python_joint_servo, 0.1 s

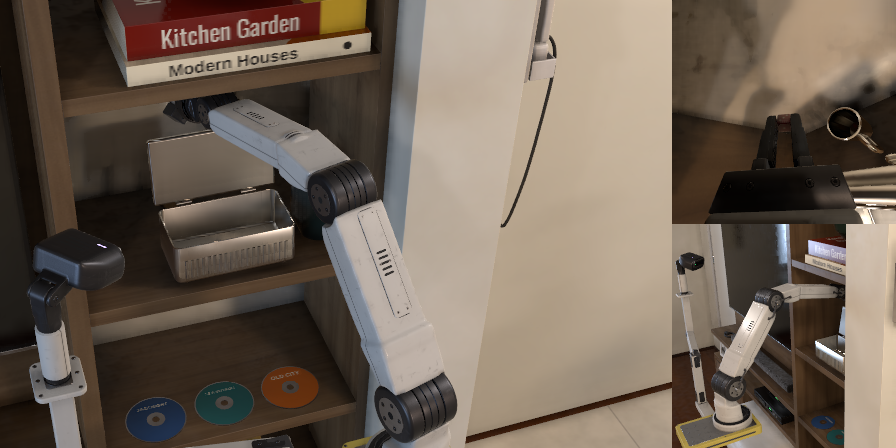R joints -15 33 69 0 6 -132, 805 184 264, 92 24 -32, -5 -71 -70, 15. Camera -862 529 1278, 73 -30 -61, -35 -94 4
arm.servo_j([-0.259, 0.582, 1.202, -0.008, 0.108, -2.305])
arm.gripper.move(0.015)

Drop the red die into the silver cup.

arm.servo_j([-0.251, 0.710, 0.992, 0.013, 0.258, -2.463])
arm.gripper.move(0.000)
